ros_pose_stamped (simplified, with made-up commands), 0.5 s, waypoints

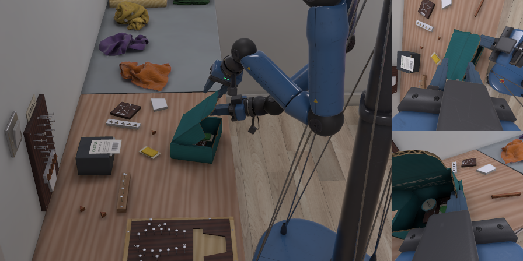R 432 -30 100, 96 11 -24, 11 -99 -1, 2. L 404 54 237, 49 -23 -84, -86 -31 -41, 40. Base. Camera -52 1534 1173, 27 -77 -58, -95 -32 -1
right_pose: {position: {x: 0.4324, y: -0.0300, z: 0.1000}, orientation: {x: -0.787, y: -0.038, z: -0.614, w: 0.037}}
right_gripper: {position: 0.0017}
left_pose: {position: {x: 0.4042, y: 0.0538, z: 0.2368}, orientation: {x: -0.760, y: 0.585, z: -0.275, w: 0.060}}
left_gripper: {position: 0.0397}
base: {forward: 0.0000, left: 0.0000, turn_left: 0.000}

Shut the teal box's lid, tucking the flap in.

right_pose: {position: {x: 0.4327, y: -0.0300, z: 0.0997}, orientation: {x: -0.787, y: -0.037, z: -0.614, w: 0.038}}
right_gripper: {position: 0.0027}
left_pose: {position: {x: 0.4199, y: 0.0495, z: 0.2034}, orientation: {x: -0.714, y: 0.664, z: -0.218, w: 0.042}}
base: {forward: 0.0000, left: -0.0001, turn_left: 0.000}
